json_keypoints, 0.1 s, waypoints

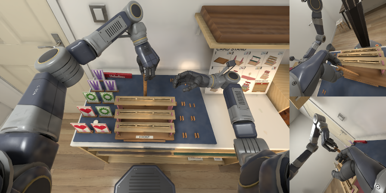R 454 -156 274, -63 78 0, 78 63 -1, 36, tips 15 21 125, 21 73 126, 4 72 126, -13 73 121, -27 74 109. L 507 -6 280, 1 0 -100, 82 57 0, 14, tips 17 -31 124, 24 -60 126, 6 -60 126, -10 -40 58, -22 -40 52. Base. Head 0 54. Camera 108 -3 681, 58 0 -82, 0 -100 0
{"right": {"points": [529.1, -249.4, 273.3, 431.9, -173.8, 273.8, 475.3, -138.6, 273.4], "thumb": [15.1, 21.4, 124.6], "index": [21.3, 72.6, 125.8], "middle": [4.2, 72.0, 125.5], "ring": [-12.7, 72.9, 121.4], "little": [-27.4, 74.5, 109.3]}, "left": {"points": [506.0, -5.3, 399.9, 520.6, 4.1, 279.9, 492.7, -15.1, 279.8], "thumb": [17.4, -31.2, 124.2], "index": [23.9, -60.2, 125.6], "middle": [5.8, -60.0, 125.7], "ring": [-9.5, -40.2, 57.8], "little": [-21.9, -40.1, 52.2]}, "base": [0.0, 0.0, 0.000], "head": [0.000, 0.950]}

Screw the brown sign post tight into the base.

{"right": {"points": [527.7, -248.7, 273.2, 431.2, -172.2, 273.3, 474.9, -137.4, 273.4], "thumb": [15.2, 21.2, 124.6], "middle": [4.3, 71.2, 125.5], "ring": [-12.7, 72.5, 121.4], "little": [-27.3, 74.6, 109.3]}, "left": {"points": [505.3, -5.2, 400.4, 522.1, 6.5, 280.4, 488.0, -16.7, 280.5], "thumb": [16.9, -26.8, 124.2], "index": [23.9, -64.8, 125.7], "middle": [5.8, -65.6, 125.8], "ring": [-9.6, -40.2, 58.9], "little": [-21.3, -40.1, 53.3]}, "base": [0.3, 0.2, 0.000], "head": [0.012, 0.939]}
